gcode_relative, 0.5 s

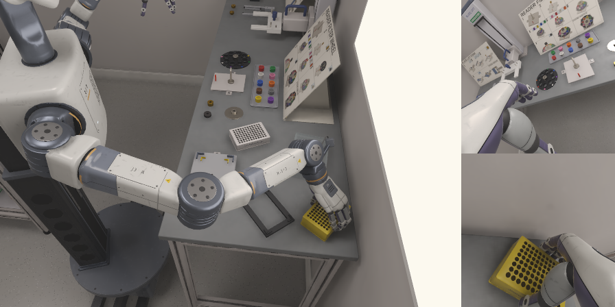R 731 -346 35, 0 -1 -100, 57 -82 1, 80, tips 16 -1 125, 21 94 126, 4 95 126, -12 94 122, -28 92 108. L 344 517 272, 0 0 -100, -100 0 0, 96, tips 15 12 123, 21 -106 124, 4 -106 125, -13 -107 122, -28 -104 102. Base. Camera 345 -775 869, 14 64 -75, 98 -22 0

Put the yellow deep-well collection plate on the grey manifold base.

T1 G91 G1 X-18.6 Y14.1 Z34.0 A0.0 B0.0 C1.0 S65.8
T1 M100 (ring) -0.6 0.9 -0.4
